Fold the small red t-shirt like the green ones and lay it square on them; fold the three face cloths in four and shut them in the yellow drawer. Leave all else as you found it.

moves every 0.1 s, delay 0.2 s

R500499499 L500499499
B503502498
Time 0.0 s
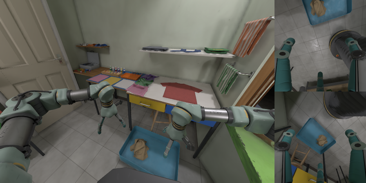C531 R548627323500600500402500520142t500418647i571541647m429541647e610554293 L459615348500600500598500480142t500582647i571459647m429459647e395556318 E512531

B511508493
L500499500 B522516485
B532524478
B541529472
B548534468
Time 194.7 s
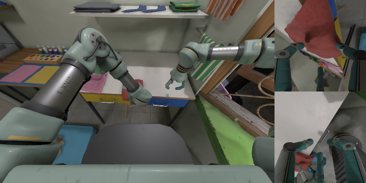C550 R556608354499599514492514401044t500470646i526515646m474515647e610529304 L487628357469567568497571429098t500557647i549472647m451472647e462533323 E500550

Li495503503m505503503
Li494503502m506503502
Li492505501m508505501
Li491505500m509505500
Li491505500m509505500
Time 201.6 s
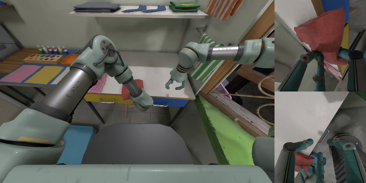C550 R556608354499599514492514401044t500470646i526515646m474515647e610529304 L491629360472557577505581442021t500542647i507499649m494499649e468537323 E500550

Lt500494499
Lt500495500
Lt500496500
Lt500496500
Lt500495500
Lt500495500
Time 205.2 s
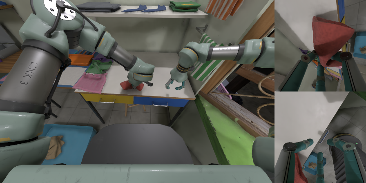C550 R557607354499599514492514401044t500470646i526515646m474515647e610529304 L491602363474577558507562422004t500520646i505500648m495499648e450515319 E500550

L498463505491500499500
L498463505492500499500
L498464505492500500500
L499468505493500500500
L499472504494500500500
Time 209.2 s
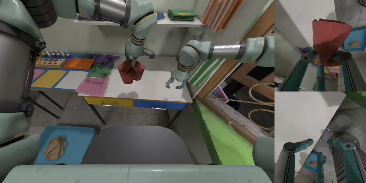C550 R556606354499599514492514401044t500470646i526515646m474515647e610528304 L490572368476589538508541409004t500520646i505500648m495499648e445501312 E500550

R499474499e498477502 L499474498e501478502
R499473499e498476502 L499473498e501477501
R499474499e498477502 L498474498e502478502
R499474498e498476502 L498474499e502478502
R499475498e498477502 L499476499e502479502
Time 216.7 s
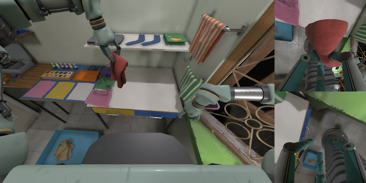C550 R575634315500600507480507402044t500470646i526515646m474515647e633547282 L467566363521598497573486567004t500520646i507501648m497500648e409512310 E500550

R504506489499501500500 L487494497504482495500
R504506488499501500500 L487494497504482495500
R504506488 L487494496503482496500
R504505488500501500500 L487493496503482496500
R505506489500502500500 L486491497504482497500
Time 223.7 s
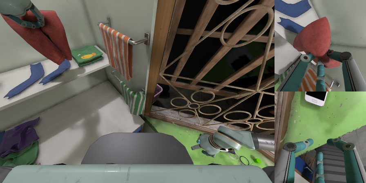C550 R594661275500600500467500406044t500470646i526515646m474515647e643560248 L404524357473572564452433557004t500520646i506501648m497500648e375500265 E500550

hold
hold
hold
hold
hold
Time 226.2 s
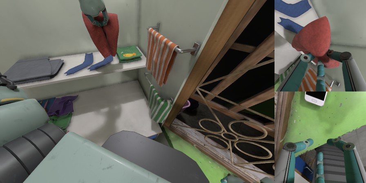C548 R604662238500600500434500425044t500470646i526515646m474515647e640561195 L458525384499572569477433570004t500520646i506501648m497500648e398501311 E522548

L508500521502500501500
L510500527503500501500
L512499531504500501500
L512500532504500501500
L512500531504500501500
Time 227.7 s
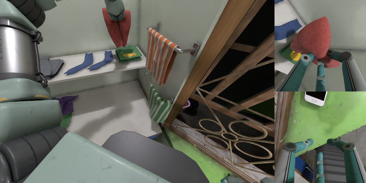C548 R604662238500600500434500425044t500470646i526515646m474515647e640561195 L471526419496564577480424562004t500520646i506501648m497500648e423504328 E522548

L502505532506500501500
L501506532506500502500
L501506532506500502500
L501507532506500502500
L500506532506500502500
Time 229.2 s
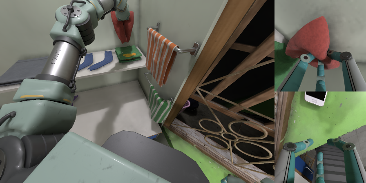C548 R604662237500600500434500425044t500470646i526515646m474515647e640561194 L474533455493549587484413547004t500520646i506501648m497501648e449519341 E522548

hold
hold
L498499497
hold
L498499497
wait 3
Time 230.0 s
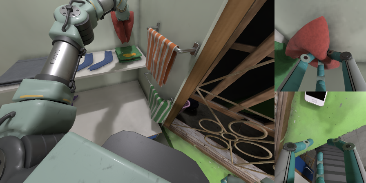C548 R604662237500600500434500425044t500470646i526515646m474515647e640561194 L474533454493549587484413547004t500520646i506501648m497501648e448519340 E522548

L498500498
L498503499
L498506499
L498510499
L498512498
L499513494498500499500
L501512490496500499500
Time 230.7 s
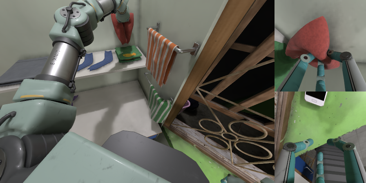C548 R604662237500600500434500425044t500470646i526515646m474515647e640561194 L474535455493549587484413547004t500520646i506501648m497501648e447520341 E522548

L502510486495500498500
L502509484495500498500
L502508483495500498500
L503508483494500498500
L503508483494500498500
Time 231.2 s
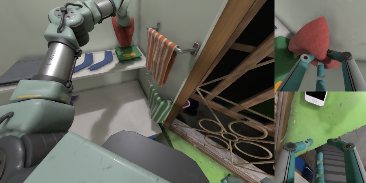C548 R604662237500600500434500425044t500470646i526515646m474515647e640561194 L475541450494554584482417553004t500520646i506501648m497500648e443520341 E522548

L503508483494500498500
L503508484494500498500
L503508484494500498500
L503509485494500498500e499497498
L503510485495500498500
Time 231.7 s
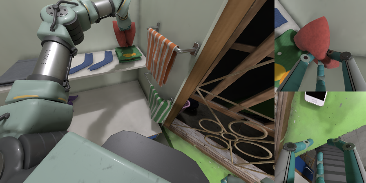C548 R604662237500600500434500425044t500470646i526515646m474515647e640561194 L477546443496562578480423560004t500520646i506501648m497500648e439519340 E522548

L502511485496500499500
L502511485496500499500
L502509487496500499500
L502507489496500498500
L501505491
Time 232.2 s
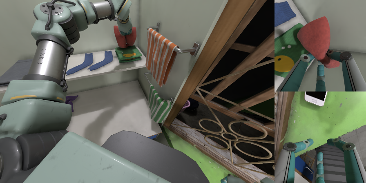C548 R604662237500600500434500425044t500470646i526515646m474515647e640561194 L479551437497568574478428566004t500520646i506501648m497500648e436518339 E522548

L500504493498500499500
hold
hold
hold
hold
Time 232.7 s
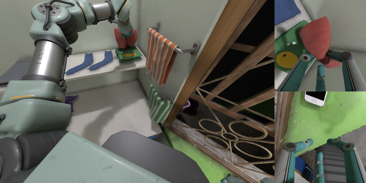C548 R604662237500600500434500425044t500470646i526515646m474515647e640561194 L480554434498570571477431568004t500520646i506501648m497500648e435518339 E522548

hold
hold
L500498499
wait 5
L499501496
L500504494
L501507491
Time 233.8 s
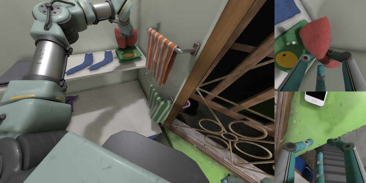C548 R604662237500600500434500425044t500470646i526515646m474515647e640561194 L481554434498570571477431568004t500520646i506501648m497500648e435518339 E522548

L501508489
L502509488
L502510488
L502510488
L502511487
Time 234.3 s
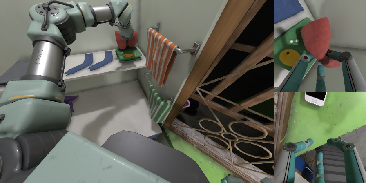C548 R604662237500600500434500425044t500470646i526515646m474515647e640561194 L482557431498570571477431568004t500520646i506501648m497500648e433518338 E522548

L502511488
L502511488
L502511489501501500500
L502511489
L502512489502500501500
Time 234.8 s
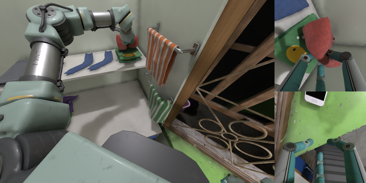C548 R604662237500600500434500425044t500470646i526515646m474515647e640561194 L483563426498570571477431568004t500520646i506501648m497500648e430519338 E522548

L502512489
L502512489502500501500
L502512490
L501513491501500500500
L500513493501500500500
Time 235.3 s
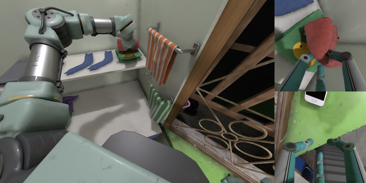C548 R604662237500600500434500425044t500470646i526515646m474515647e640561194 L485568421498568573478429566004t500520646i506501648m497500648e428521338 E522548

L500513494501500500500
L500510495501500500500
L500507496501500500500
L500505497
hold
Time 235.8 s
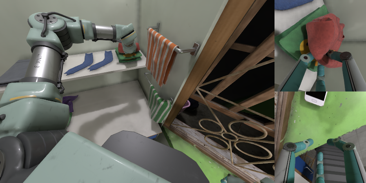C548 R604662237500600500434500425044t500470646i526515646m474515647e640561195 L486575419497567574478427565004t500520646i506501648m497500648e427523339 E522548

hold
hold
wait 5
L499499497502500501500
L499499496503500501500
L500499494505500502500
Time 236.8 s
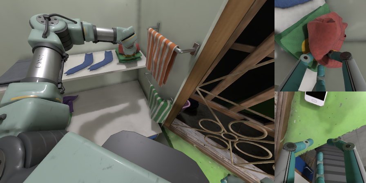C548 R604662238500600500434500425044t500470646i526515646m474515647e640561195 L486576418497567574478427565004t500520646i506501648m497500648e427524339 E522548

L499499493506500502500
L500500492507500502500
L500500492507500502500
L500500493507500502500e504497500
L499500494507500502500
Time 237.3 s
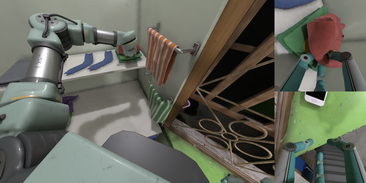C548 R604662237500600500434500425044t500470646i526515646m474515647e640561195 L486576416495561579480422559004t500520646i506501648m497500648e427524339 E522548

L499500495507500502500
L500500495507500502500
L500501495507500502500e509497501
L500501496506500502500e511492500
L499500497e512489499
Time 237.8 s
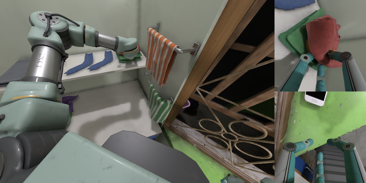C548 R604662238500600500434500425044t500470646i526515646m474515647e640561195 L486576414494552585483415550004t500520646i506501648m497501648e428523339 E522548

L499499497503500501500e511489499
hold
hold
hold
hold
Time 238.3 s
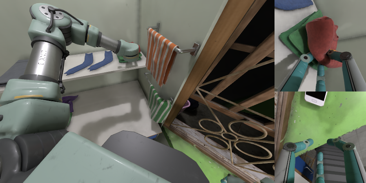C548 R604662238500600500434500425044t500470646i526515646m474515647e640561195 L487577413493546589485412544004t500520646i506501648m497501648e432519338 E522548

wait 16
Lt500482491i473511480m524512480
Lt500494496i493500492m504500493
Lt500506500i516487500m482487501
Lt500510501i520485500m479486500
Lt500511502i523483500m476485500
Lt500508501i520483500m484491499
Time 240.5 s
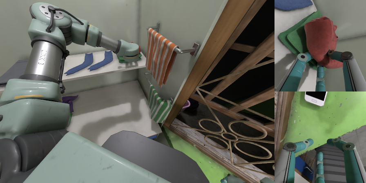C548 R604662238500600500434500425044t500470646i526515646m474515647e640561195 L487577413493546589485412544007t500521645i507499646m494497646e432518338 E522548

Lt500502500i517485499m494496499
Li513486500m499500500
Lt500498499i505492501
L497502500t500493498i491500500m508505498
L497501500t500486495i480507496m516509494
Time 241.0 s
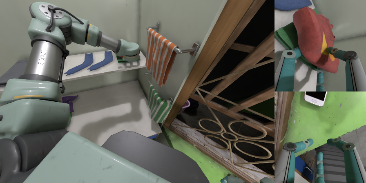C548 R604662238500600500434500425044t500470646i526515646m474515647e640561195 L487576413493545589486411544048t500531647i531486644m473484646e432518339 E522548

L497500500t500481492i473512490m523514488
L498498500t500486495i480509493m516510492
Lt500495500i493504499m505503499
L499496499t500500502i501499503m499499503
Lt500501502i503499503m497498503
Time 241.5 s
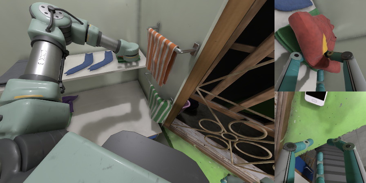C548 R604662238500600500434500425044t500470646i526515646m474515647e640561195 L487577413492546589485412544012t500516641i511494639m489494640e432518338 E522548

L498497499i503498502m497499502
L498497500t500500501i503498502m497499502
Lt500500501i503498502m497499502
L498498500t500501501i503498502
Lm498499501
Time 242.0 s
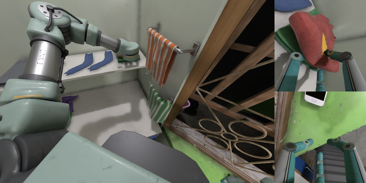C548 R604662238500600500434500425044t500470646i526515646m474515647e640561195 L486576414493546589485412544020t500519645i514491644m484491644e431518338 E522548

L498498500
Li502499501
hold
L499499499i502499501m499499501
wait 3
L499499496
L500499494499500500500
L501499490
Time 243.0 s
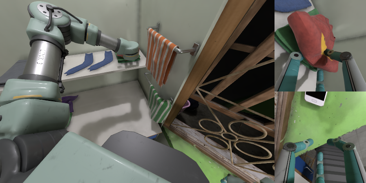C548 R604662238500600500434500425044t500470646i526515646m474515647e640561195 L487575414493546589485412544025t500520646i518490646m482489646e431518338 E522548

L501498488498500499500
L502498486498500499500
L501497486498500499500
L502497486498500499500
L501497486498500499500
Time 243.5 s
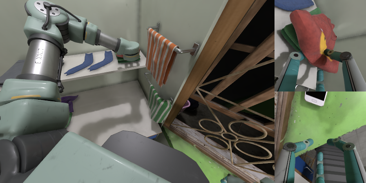C548 R604662238500600500434500425044t500470646i526515646m474515647e640561195 L488575409493548587485413546026t500520646i518490646m482489647e431517337 E522548

L501497487497500499500
L500497486497500499500
L501496487497500499500
L500496486497500499500
L500496488
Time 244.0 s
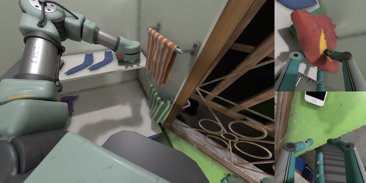C548 R604662238500600500434500425044t500470646i526515646m474515647e640561195 L489575403494551586484415550026t500520646i518489646m482489647e430515336 E522548

L500496489498499499500
L500497492
L500497494
L499498496499500500500
hold
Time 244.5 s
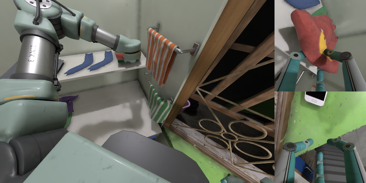C548 R604662238500600500434500425044t500470646i526515646m474515647e640561195 L489574399494554584482417552026t500520646i518489646m482489647e430513336 E522548

hold
hold
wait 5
L495493498498501498500e493497496
L490487497496502496500
L483479495493504494500
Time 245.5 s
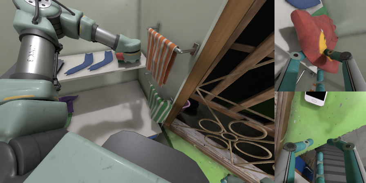C548 R604662238500600500434500425044t500470646i526515646m474515647e640561195 L489573398494555583482417553026t500520646i518489646m482489647e430512335 E522548

L479475494492505493500
L476473496491505493500
L476474499490505493500
L476476503491504493500
L475477506493504493500
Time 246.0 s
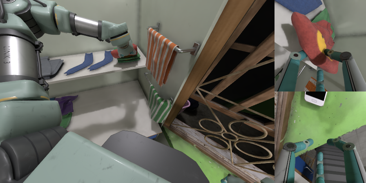C548 R604662238500600500434500425044t500470646i526515646m474515647e640561195 L482564396504564577479426563026t500520646i518489646m482489647e416511330 E522548

L474479509495503494500
L473480512495503495500
L473481513495503495500e484504491
L472482513495503494500
L475484512496503495500
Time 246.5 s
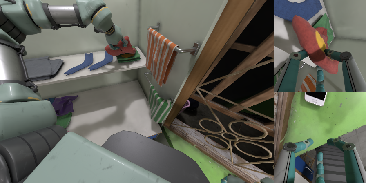C548 R604662238500600500434500425044t500470646i526515646m474515647e640561195 L471555400515571569476435572026t500520646i518489646m482489647e403514323 E522548

L478486510496502496500
L484488508497502497500
L489491505
hold
L498497499500500499500
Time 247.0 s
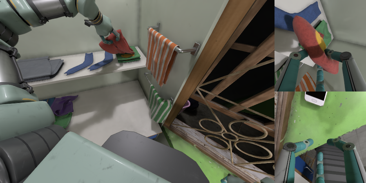C548 R604662238500600500434500425044t500470646i526515646m474515647e640561195 L462549405523574563474442577026t500520646i518489646m482489647e398516320 E522548

hold
hold
L499499499
hold
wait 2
Lt500499501m500501500
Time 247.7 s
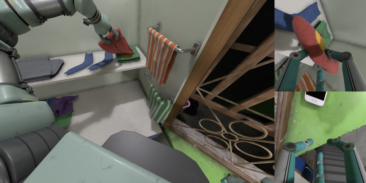C548 R604662238500600500434500425044t500470646i526515646m474515647e640561195 L461548406524574563474443578026t500520646i518489646m482489647e397516320 E522548

Lt500493501
Lt500492501
Lt500491500
hold
hold
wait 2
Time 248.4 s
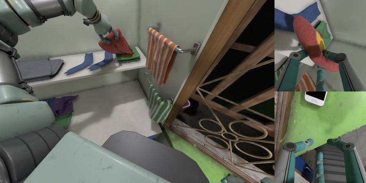C548 R604662238500600500434500425044t500470646i526515646m474515647e640561195 L461548406524574563474443578021t500512648i519489646m481489647e397516320 E522548

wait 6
L502496501500499501500
L506493504500499502500
L510489508500498503500
L513487510499498503500
L515485511499498503500
L515485512500498503500
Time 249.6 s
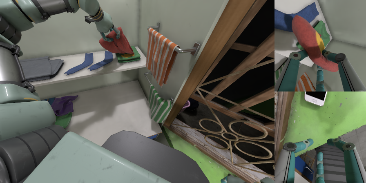C548 R604662238500600500434500425044t500470646i526515646m474515647e640561195 L463546408521575563474442577021t500512648i519488646m481488647e400514322 E522548

L515485512500497504500
L514485512500497504500
L514485512500497504500
L513485512500498503500
L513485513500497503500
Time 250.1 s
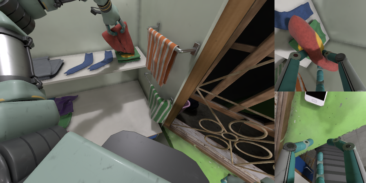C548 R604662238500600500434500425044t500470646i526515646m474515647e640561195 L470540414514576563474442577021t500512648i519488646m481488647e413508326 E522548

L512486514501497504500
L512487515501497505500
L511487515501497505500
L510487514501497504500
L508489511501497503500
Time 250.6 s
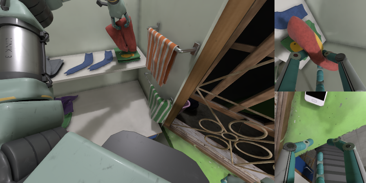C548 R604662238500600500434500425044t500470646i526515646m474515647e640561194 L476534421507577563475440576021t500512648i519488646m481488647e427503329 E522548

L506492508501498503500
L503493505
L501495502500499501500
hold
hold
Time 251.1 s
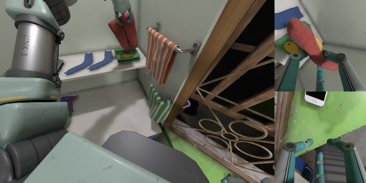C548 R604662237500600500434500425044t500470646i526515646m474515647e640561194 L479530426501577564475438575021t500512648i519488646m481488647e439502331 E522548

hold
hold
hold
L498500499
hold
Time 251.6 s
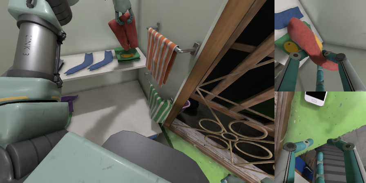C548 R604662237500600500434500425044t500470646i526515646m474515647e640561194 L480530426500577564475438575021t500512648i519488646m481488647e441502332 E522548

hold
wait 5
L495499502501500500500
L492499506503500501500
L487499511504500501500
L485499514505500502500
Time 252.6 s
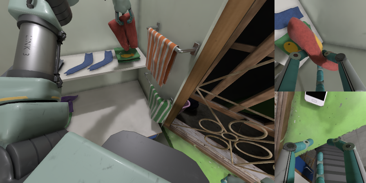C548 R604662237500600500434500425044t500470646i526515646m474515647e640561194 L479530427500577564475438574021t500512648i519488646m481488647e441502332 E522548

L484499516506500502500
L484499516506500502500
L484499516507500502500
L484499516507500502500
L485500516507500502500
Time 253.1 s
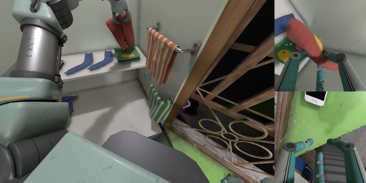C548 R604662237500600500434500425044t500470646i526515646m474515647e640561194 L473530434498572570477432570021t500512648i519488646m481488647e440505333 E522548

L485500516506500501500
L487501517506500502500
L489502519507500502500
L490503519508500502500
L491504519508500502500
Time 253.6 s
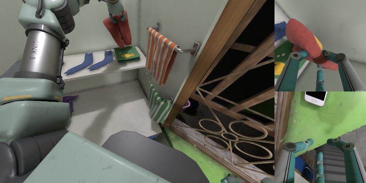C548 R604662237500600500434500425044t500470646i526515646m474515647e640561194 L467530442496565576479425563021t500512648i519488646m481488647e439509335 E522548

L491505517507500502500
L493508514506500502500
L495510509
L497512504
L498510500
